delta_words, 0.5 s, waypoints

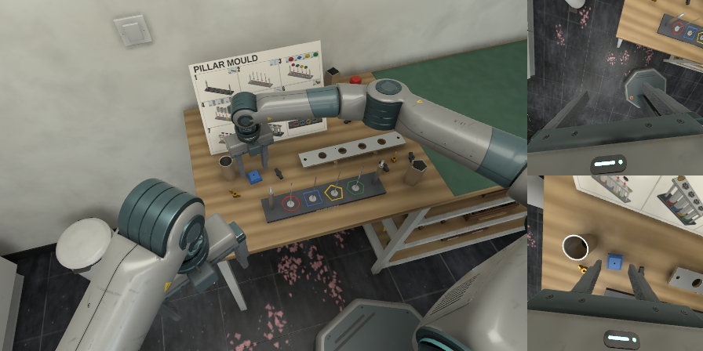R -74 846 588, 1 100 -1, 92 0 38, 64. L -122 568 154, 0 100 0, 79 0 62, 128. Base. Camera 897, -4 83 55, 100 5 0

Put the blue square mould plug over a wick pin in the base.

R left 1 down 5 tipaway 0 L right 0 tipaway 0 B500500500
